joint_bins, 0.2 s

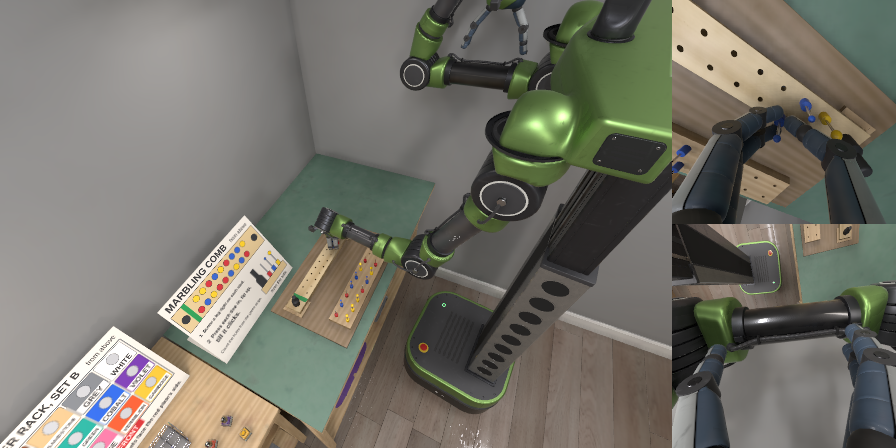R joints 0 78 130 0 112 0, 260 -220 1526, 0 0 -100, 100 0 0, 126, tips 0 -75 146, 12 74 147, -12 74 147. L joints 0 15 76 34 -69 120, 601 164 862, -1 0 -100, 59 -81 -1, 1, tips 0 9 146, 12 -9 147, -12 -10 146. Torso joints 726. Base. Camera 77 759 1898, 42 -50 -76, -83 -55 -9

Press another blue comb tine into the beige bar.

128 128 128 128 128 128 255 128 128 128 128 128 128 128 128 128 128 128 127 128 129 127 0 128 128 128 128 128 128 128 128 128 128 128 128 128
